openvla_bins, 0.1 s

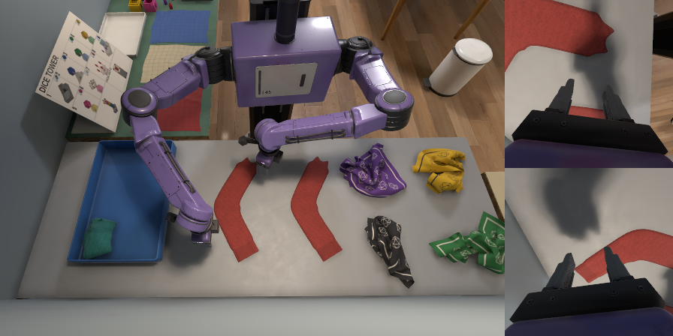R -143 215 860, 1 46 89, 1 -89 46, 56. L 55 -12 970, 2 42 91, 46 -81 36, 54. Base. Camera 1757, -1 -42 -91

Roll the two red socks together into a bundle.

140 132 131 129 122 117 151 119 126 132 128 129 129 142 128 128 128
